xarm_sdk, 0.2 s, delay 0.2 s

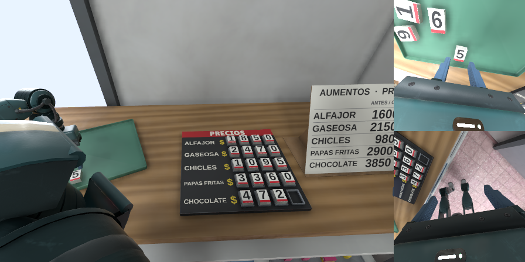R 396 -129 273, 0 0 -100, 0 -100 0, 110. L 130 580 60, -9 -18 -98, 88 -48 1, 42. Base. Head 40 40. Camera 94 55 508, 59 49 -64, 64 -77 0
right.set_servo_cartesian([396.3, -128.9, 273.4, -179.9, 0.0, -0.1])
right.set_gripper_position(850)
left.set_servo_cartesian([130.3, 579.6, 60.3, 179.7, 11.5, 61.1])
left.set_gripper_position(323)
base.move(0.0, 0.0, 0.0)
head.move(40.1, 40.1)

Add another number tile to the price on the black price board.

left.set_servo_cartesian([129.6, 579.1, 52.6, 179.8, 11.3, 61.9])
